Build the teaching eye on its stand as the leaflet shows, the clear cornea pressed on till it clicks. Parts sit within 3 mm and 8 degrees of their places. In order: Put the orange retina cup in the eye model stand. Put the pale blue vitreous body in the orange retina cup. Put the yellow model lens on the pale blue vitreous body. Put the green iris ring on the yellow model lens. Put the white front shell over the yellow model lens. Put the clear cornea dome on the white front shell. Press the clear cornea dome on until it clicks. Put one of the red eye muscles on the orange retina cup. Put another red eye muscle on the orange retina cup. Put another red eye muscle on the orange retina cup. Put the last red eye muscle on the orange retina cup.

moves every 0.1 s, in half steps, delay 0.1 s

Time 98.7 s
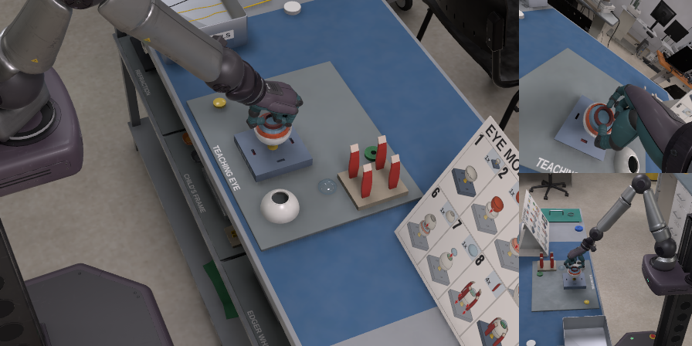C548 R507797553496599509593500537022t516521607i517572608m506544563r490542556l478541551e436677508

Rt500504499i500496499
Rt500500501i500499500
Rt500498500i500502500
Rt499496500i500505500
Rt499494501i499508500m500499503r500499502l500499502
Rt499496500i499505499m500500506l501498503
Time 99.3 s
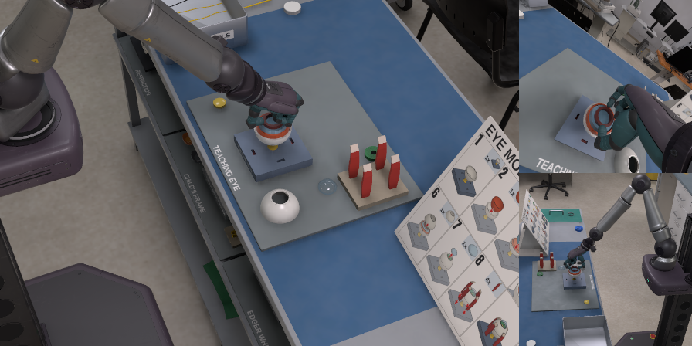C548 R507797553496599509593500537026t516518607i517575608m506544563r490542556l478541551e436677508

Rt500498500m500499507r500499506l500499505
Rm500500506r500499504
Rm500500505l500500502
Rr500500502l501500502
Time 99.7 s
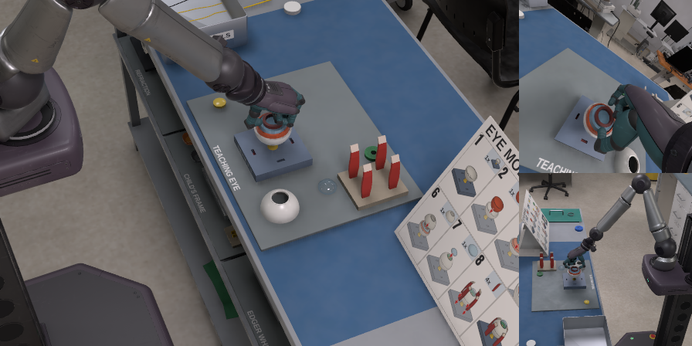C548 R507797553496599509593500537031t516515607i516579607m506543571r490540562l478540556e436677508

Rm500500502r500500502
Rr500500502
Rr500500502l500500502
Rr500500502
R498496501t500503499i500497500r500500502
R498480501t500502500r500500501
